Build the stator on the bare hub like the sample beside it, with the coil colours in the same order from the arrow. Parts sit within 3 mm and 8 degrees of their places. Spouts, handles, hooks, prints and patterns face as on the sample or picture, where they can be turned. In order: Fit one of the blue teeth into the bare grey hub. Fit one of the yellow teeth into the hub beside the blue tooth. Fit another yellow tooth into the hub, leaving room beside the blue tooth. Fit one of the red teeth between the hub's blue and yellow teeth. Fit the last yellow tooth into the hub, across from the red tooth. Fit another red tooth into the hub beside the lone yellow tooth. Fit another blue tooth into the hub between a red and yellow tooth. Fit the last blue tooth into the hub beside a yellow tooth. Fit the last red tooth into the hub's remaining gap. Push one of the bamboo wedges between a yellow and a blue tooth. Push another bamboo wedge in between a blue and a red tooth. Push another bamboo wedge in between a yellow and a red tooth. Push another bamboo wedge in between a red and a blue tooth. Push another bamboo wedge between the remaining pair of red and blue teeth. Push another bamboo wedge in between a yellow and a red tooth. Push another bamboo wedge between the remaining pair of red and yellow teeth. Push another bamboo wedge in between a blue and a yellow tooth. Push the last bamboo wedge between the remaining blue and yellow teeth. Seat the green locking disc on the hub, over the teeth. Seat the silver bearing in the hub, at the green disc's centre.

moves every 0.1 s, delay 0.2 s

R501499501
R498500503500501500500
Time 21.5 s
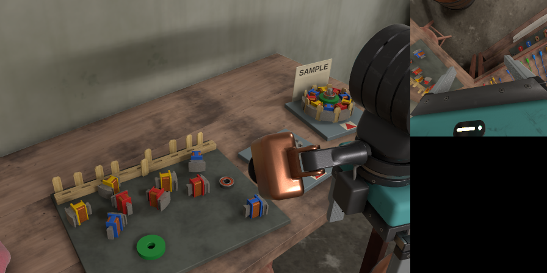C535 R546608340500600500526500403110

R494502506500503500500
R486506513500505500500
R476511520500506500500
R465516529500506500500
R455520537500506500460
R449522542500506500460
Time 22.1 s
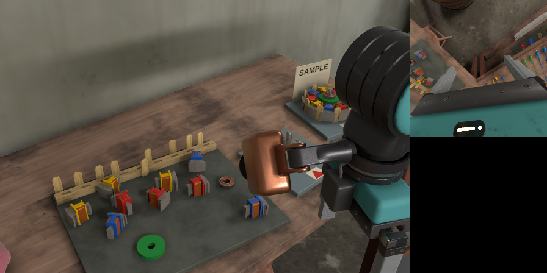C535 R541610344500600500521500402110

R446524544500506500460
R445524545500506501460
R445525545500506501473
R445524545501506501500
R445524545501506501500
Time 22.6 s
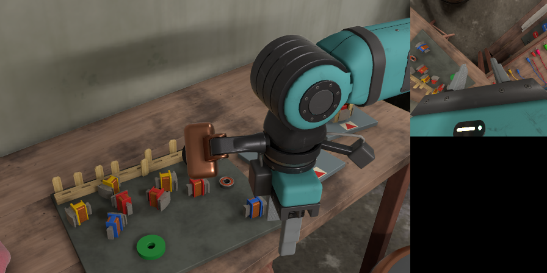C535 R521619360501600499513499401037

R444524545501506501500
R445525545500506501500
R445524545500506501500
R445525545500506500500
R445524544501506500500
